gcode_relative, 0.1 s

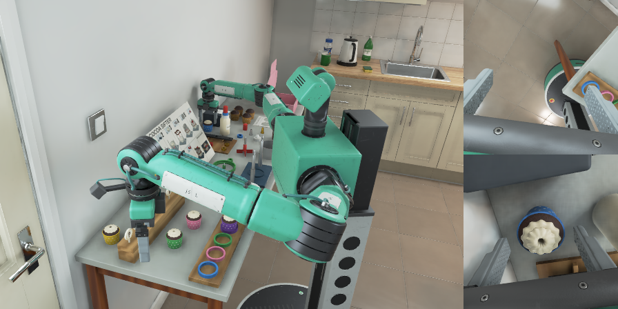R 344 -913 63, 1 0 -100, -92 40 0, 77. L 570 432 344, 0 0 -100, 0 -100 0, 110. Camera 483 1141 930, -12 -88 -47, -99 12 4

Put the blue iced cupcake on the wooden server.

T1 G91 G1 X-0.1 Y0.5 Z-7.9
T2 G91 G1 X0.0 Y-0.1 Z0.0
